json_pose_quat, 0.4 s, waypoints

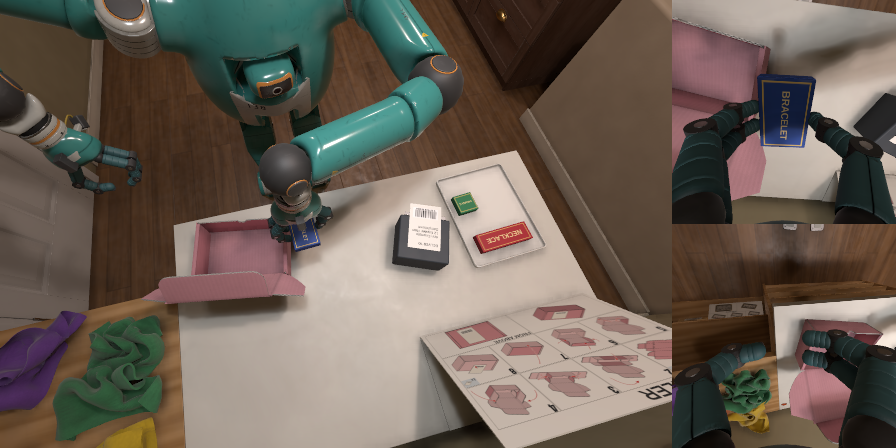R 330 -347 180, 17 20 -96, -5 98 20, 36, tips 0 -27 130, 12 26 130, -12 26 131. L 508 4 157, 0 0 -100, -5 100 0, 51, tips 0 35 146, 12 -33 147, -12 -33 146. Base. Camera 736 21 751, -35 8 -93, 24 97 0
{"right": {"position": [0.330, -0.347, 0.180], "rotation": [0.086, -0.018, 0.991, 0.101], "gripper": 0.036, "thumb": [0.000, -0.027, 0.130], "index": [0.012, 0.026, 0.130], "middle": [-0.012, 0.026, 0.131]}, "left": {"position": [0.508, 0.004, 0.157], "rotation": [0.001, 0.027, -1.000, 0.002], "gripper": 0.051, "thumb": [0.000, 0.035, 0.146], "index": [0.012, -0.033, 0.147], "middle": [-0.012, -0.033, 0.146]}, "base": [0.000, 0.000, 0.000]}

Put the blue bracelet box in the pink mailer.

{"right": {"rotation": [0.087, -0.018, 0.991, 0.102], "thumb": [0.000, -0.028, 0.130]}, "left": {"position": [0.495, -0.089, 0.142], "rotation": [0.001, -0.076, -0.997, 0.003], "gripper": 0.036, "thumb": [0.000, 0.026, 0.144], "index": [0.012, -0.026, 0.145], "middle": [-0.012, -0.025, 0.145]}}
